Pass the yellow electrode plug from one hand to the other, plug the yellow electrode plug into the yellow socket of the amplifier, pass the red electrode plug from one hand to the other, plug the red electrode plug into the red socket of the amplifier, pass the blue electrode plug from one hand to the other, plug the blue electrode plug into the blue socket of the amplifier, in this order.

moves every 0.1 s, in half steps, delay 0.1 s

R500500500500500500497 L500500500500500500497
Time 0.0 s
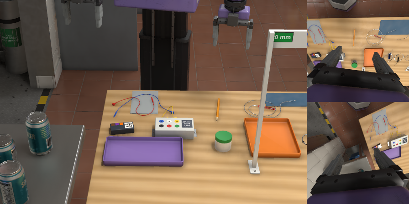C532 R448664631500600500598500478094e449595714 L567682627500600500597500478094e617615694

R503504499502494501500 L496502499503496499500
R509508499504484500492e482508491 L491506496507488498492
R518518498509466499500e478516480 L481512495516474498500
R524528494512450498492e484526470 L471520491524460499491
R528536494515438500500e498536463 L462526487530450499500
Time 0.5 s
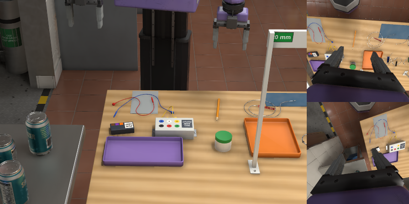C532 R450666631500600504600500496075e446598711 L564683627501600509600500492074e611613689

R533538493519432501493e497544458 L458528486534446501492
R535538492517428505500e504546457 L458528486535444505500
R535538492517428507492e518546460 L456526485535444509492
R533538493516430508500e531544465 L454526486534442511500
R533536493516430508492e538542470 L452526485533442515491
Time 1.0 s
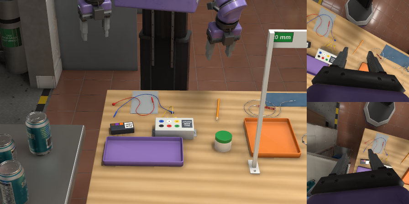C532 R458675629490598516587500550060e448608702 L554690623487593534593500536058e596615677

R532536491515430512500e532542472 L451526483531444519500
R530538488512428513493e530538478 L452526481529444520492
R530538488511428515500e525536480 L450524478527442524500
R532538489509428514493e520532482 L449524478525442525492
R535540488509430516500e510532485 L451522477523442528500
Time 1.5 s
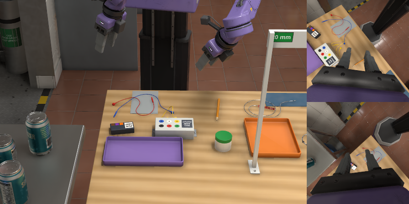C532 R465684626471594515546500589038e455617696 L542696619456579542568500573033e593624670

R536542484506430517493e511530487 L452522475519444529497
R537544482503430519500e513524490 L459518478516452526500
R541546482502430518494e511522494 L470514484509464521500
R546550482497428518500e507518492 L482506491504478512500
R550554483495428517495e505518493
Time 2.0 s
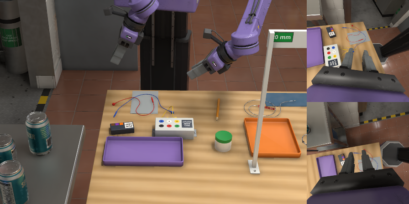C532 R474694622454589496491499600025e458623694 L534700614430565531540499592030e597630670

R555556481493428517500e506522491 L496498499
R559562480493428517497e504530489
R568568479492430516500e503540486
R576576481490430515500e500554483
R587582480487430512500e505564483
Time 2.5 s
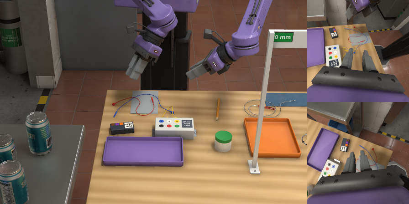C532 R488709618453581465439499579017e459631691 L533700614430565530539500592030e598630670

R593590481487428510496e506574485
R595590482486430509500e505584487
R593588483484434507500e498596488
R576570482485446505500e498580493
R553552484488460502500e498562499 Le502502501
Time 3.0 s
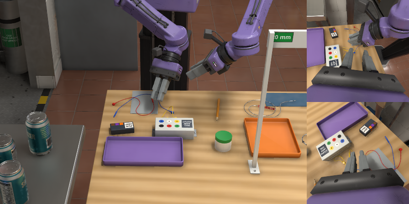C532 R509728614474573437408499538013e460650688 L533700614430565530539500592030e598630670

R529528488493476502500e498538499
R510514495
R501504498
hold
hold
R500506494
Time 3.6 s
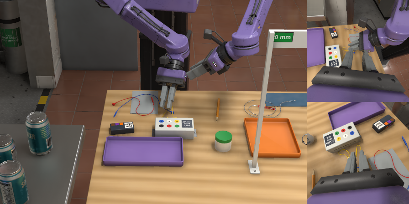C532 R513732612480571432404500528013e460655688 L533700614430565530539500592030e598631670

R500510485
R503518475
R503520471
R502520477e514536508
R501518486e503534508
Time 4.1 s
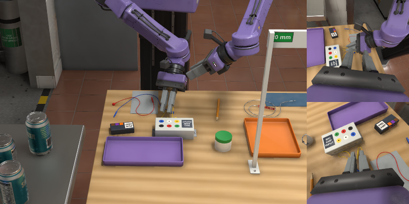C532 R514735607480571432404500528013e464661690 L533700614430565530539500592030e598630670

R500516494499500497500e503524503
R500514496e503514503
R499510497e502510501
hold
R500502500
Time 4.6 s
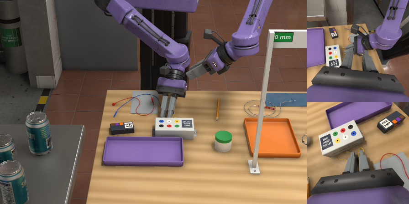C532 R514738606480571432404501528013e464665690 L533700614430565530539500592030e598631670

hold
R500502500500500500493
R500502500500500500493
R500502500500500500494
hold
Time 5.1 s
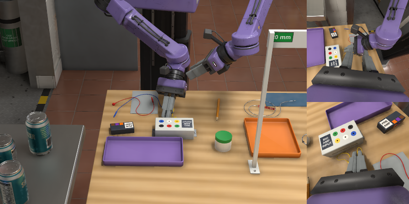C532 R513738606480570432404501528004e464665690 L533700614430565530539500592030e598631670

hold
hold
hold
hold
hold
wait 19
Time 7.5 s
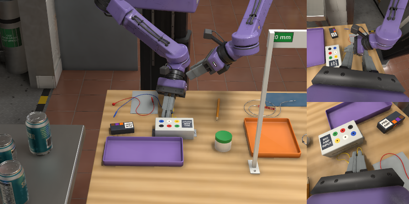C532 R513738606480570432404500528004e464665690 L533700614430565530539500592030e598631670

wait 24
R500490500
R502476501500496500500
R502456501495482502500
R504448506488464502500
R505450509482450502500
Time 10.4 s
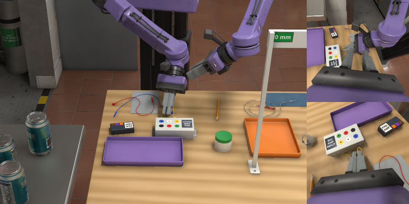C532 R514732606487568428402500518004e458659688 L534700614430565530539500592030e598631670

R508460512478440500500
R509470514477436499500
R512474518477434498500
R512476518479436494500
R514476520478436491500
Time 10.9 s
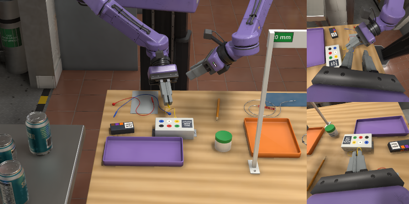C532 R516724609525554420405500470004e438653688 L533700614430565530539500592030e598631670

R514474520478434489500
R512474524479434488500 L499502502
R512474524481434484500 L495508502
R511476528483434483500 L490516505502500501506
R507476526483434483500 L479532509
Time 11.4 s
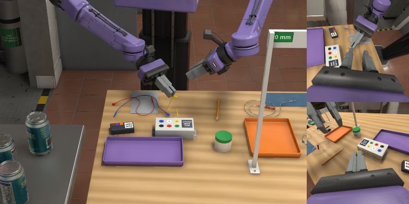C532 R520718615567538436431501427004e420663693 L533701614430565530539500592037e598631670

R502478527486438482500 L471546512
R500484522489450485500 L471554512
R498490516494466489500 L477552510
R499494508497482492500 L486540508
R500498504500492496500 L494530504
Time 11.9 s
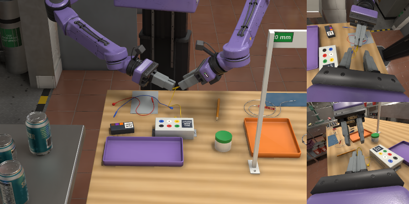C532 R520714619588526461460500408004e416677699 L527712617430564531539499592036e595635667

L497516501
hold
hold
hold
hold
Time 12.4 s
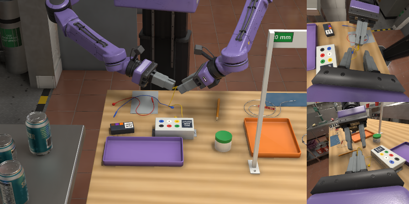C532 R520714619589525462461500408004e416677699 L527714617430564530539499592036e594636667

hold
hold
hold
hold
hold
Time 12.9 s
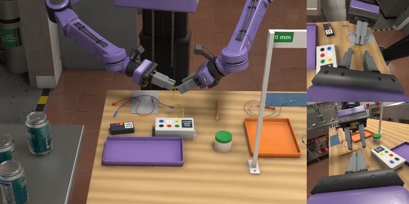C532 R520714619589525462461500408004e416677699 L527714617430564530539499592036e594636667

hold
hold
hold
hold
hold
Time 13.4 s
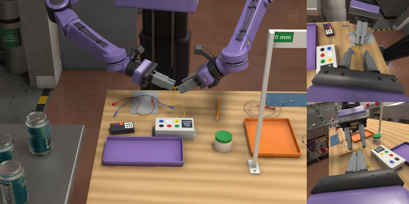C532 R520714619589525462461500408004e416677699 L527714617430564530539499592036e594636667

hold
hold
hold
hold
hold
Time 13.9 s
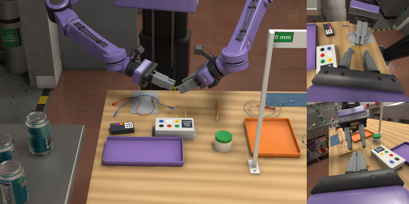C532 R520714619589525462461500408004e416677699 L527714617430564530539499592036e594636667

hold
hold
hold
hold
hold
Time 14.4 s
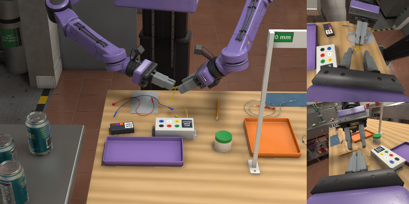C532 R520714619589525462461500408004e416677699 L527714617430564530539499592036e594636667

hold
hold
hold
hold
hold
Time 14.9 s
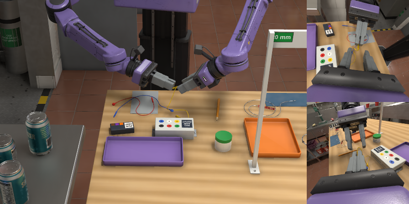C532 R520714619589525462461500408004e416677699 L527714617430564530539499592036e594636667

hold
hold
hold
hold
hold
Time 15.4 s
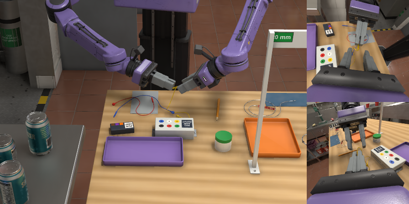C532 R520714619589525462461500408004e416677699 L527714617430564530539499592036e594636667

hold
hold
hold
hold
hold
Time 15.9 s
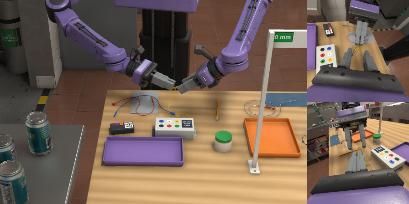C532 R520714619589525462461500408004e416677699 L527714617430564530539499592036e594636667

hold
hold
hold
hold
hold
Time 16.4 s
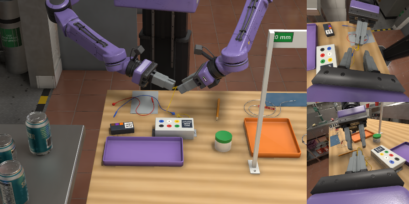C532 R520714619589525462461500408004e416677699 L527714617430564530539499592036e594636667

hold
hold
hold
hold
hold
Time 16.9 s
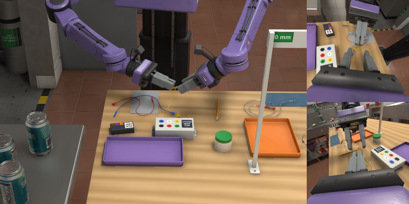C532 R520714619589525462461500408004e416677699 L527714617430564530539499592036e594636667

hold
hold
hold
hold
hold
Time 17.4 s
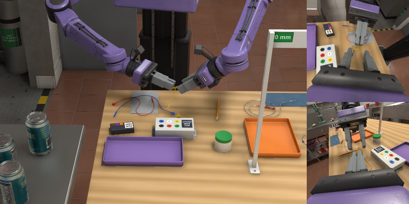C532 R520714619589525462461500408004e416677699 L527714617430564530539499592036e594636667

hold
hold
hold
hold
hold
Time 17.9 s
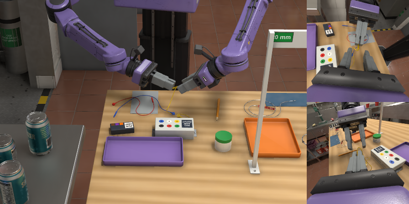C532 R520714619589525462461500408004e416677699 L527714617430564530539499592036e594636667

hold
hold
hold
hold
hold
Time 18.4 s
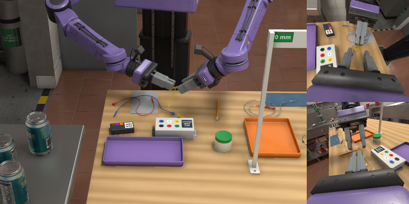C532 R520714619589525462461500408004e416677699 L527714617430564530539499592036e594636667

hold
hold
hold
hold
hold
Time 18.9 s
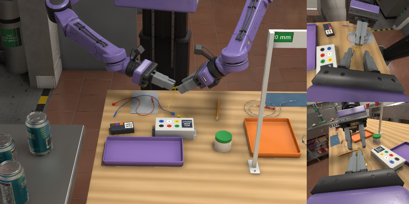C532 R520714619589525462461500408004e416677699 L527714617430564530539499592036e594636667

hold
hold
L494506504497500497506
L489512506
R500498500 L484514509496500494500
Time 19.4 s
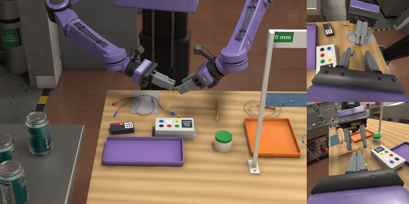C532 R520714619589525462461500408004e416677699 L526715617430565530539500592042e594636667

L484514507497500492500
L485512505
L488510504
hold
hold
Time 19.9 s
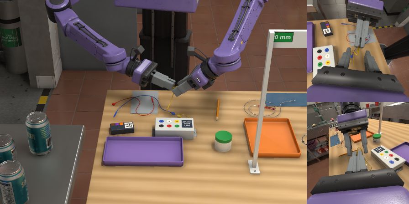C532 R520714619589525462461500408004e416677699 L523717618433568529539500592042e592635666

hold
L500500500500500500460
L500500500500500500460
L500500500500500500470
hold
hold
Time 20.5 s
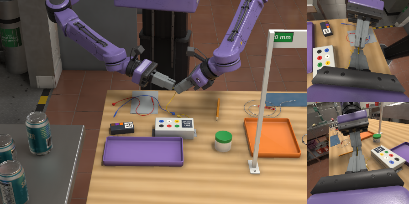C532 R520714619589525462461500408004e416677699 L523717618433568529539500592004e592635666

hold
hold
hold
R500500500500500500518
hold
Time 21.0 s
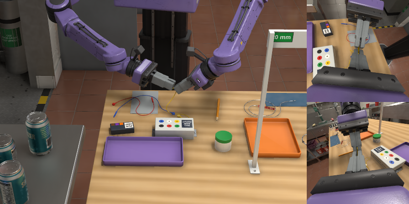C532 R520714619589525462461500408006e416677699 L523717618433568529539500592004e592635666

hold
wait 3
R490500505 L498498493497500492500
R477500510 L498496482492500482500
R453500522 L499494463485500466500
R432500531 L499492448480500451500
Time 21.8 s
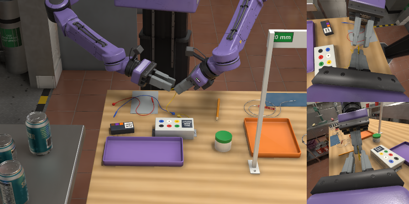C532 R518714620589525462461500408022e412677701 L523717616437573527539500592004e588632666

R417500536 L497492437476500441500
R418500534 L497494430473500438500
R435500528 L500498429471500437500
R458500520 L504500429471500437500
R481500510 L505502431473500438500
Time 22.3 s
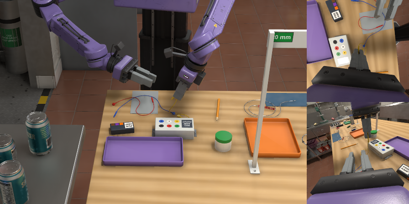C532 R501714628589525462461500408022e400676710 L523716602477597511539500592004e563626665

L505504438474500440500
L502508458478500453500
L502514479483500466500
L503512493490500481500
hold
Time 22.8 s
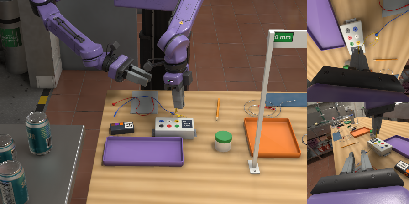C532 R500714628589525462461500408022e399675710 L524717591512599495539500592004e547631666

hold
hold
hold
L499500502
hold
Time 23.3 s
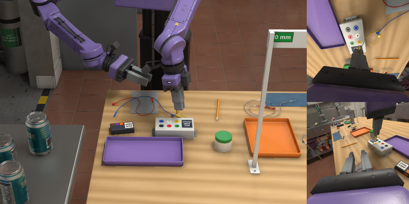C532 R500714628589525462461500408022e399675710 L524718591516598493539500592004e545631666

hold
L502512501
L503524499
L503532499
L503530499
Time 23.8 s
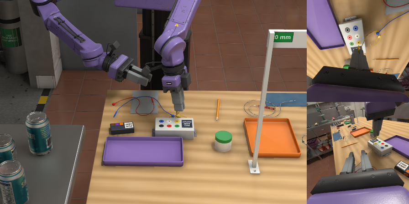C532 R500714628589525462461500408022e399675710 L524721591516599493539500592004e545634665

L502524501
L502520501
L500516500
L500514500
hold
